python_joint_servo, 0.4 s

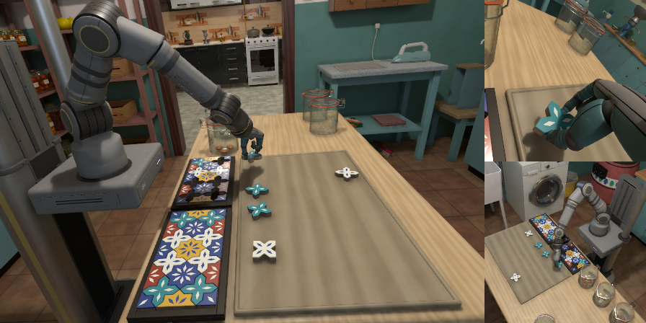R joints 41 35 44 115 30 19 -67, 484 88 844, -11 16 -98, 80 60 1, 16, tips 13 19 104, 13 58 106, 6 38 53. Torso joints 507. Base. Camera 491 -727 1223, -4 90 -44, 100 1 -8
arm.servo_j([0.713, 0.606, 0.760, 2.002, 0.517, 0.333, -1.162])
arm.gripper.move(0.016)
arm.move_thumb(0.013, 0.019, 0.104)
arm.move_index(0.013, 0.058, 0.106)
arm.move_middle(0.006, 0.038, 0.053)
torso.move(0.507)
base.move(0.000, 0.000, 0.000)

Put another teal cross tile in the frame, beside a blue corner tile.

arm.servo_j([0.930, 0.559, 1.038, 2.312, 0.592, 0.206, -1.309])
arm.gripper.move(0.001)
arm.move_thumb(0.014, 0.030, 0.102)
arm.move_index(0.014, 0.046, 0.103)
